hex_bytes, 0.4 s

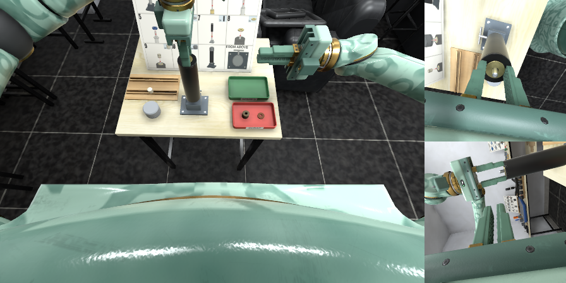R 118 295 328, -100 1 1, 1 100 -1, 7. L -64 318 354, -1 100 0, -2 0 -100, 28. Base. Head 0 69. Camera 1322, 0 93 36, 100 0 0

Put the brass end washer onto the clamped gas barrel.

800800800800800800EC38048017E7800800800A14800800800800800
